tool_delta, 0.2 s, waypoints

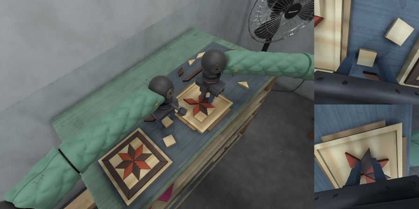R 148 615 482, 0 100 0, 66 0 -75, 28. L -41 629 389, 0 100 0, -77 0 -64, 58. Camera 668, -10 79 60, 99 13 0

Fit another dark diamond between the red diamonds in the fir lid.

R500500501500500500515 L500500500499501500475
